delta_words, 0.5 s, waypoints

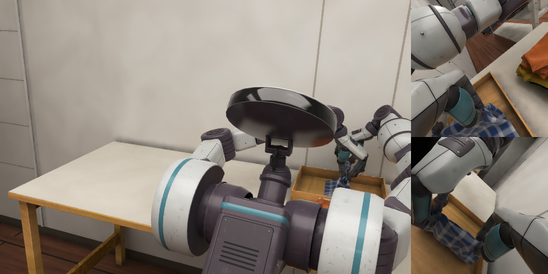R 618 563 1499, -4 99 16, -95 -8 31, 0, tips 21 44 154, 30 65 155, 6 64 155. L 578 565 1355, -4 99 16, -94 -9 32, 1, tips 19 -41 153, 26 -62 154, 5 -63 153. Base. Camera 1487, 1 30 96, 100 -3 0

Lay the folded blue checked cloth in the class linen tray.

R right 28 down 29 near 9 tipleft 2 close 1t502524491i499486494m501491496 L right 28 down 29 near 10 ccw 1 tipleft 2 close 1t504478493i503516493m501505498 B500500500
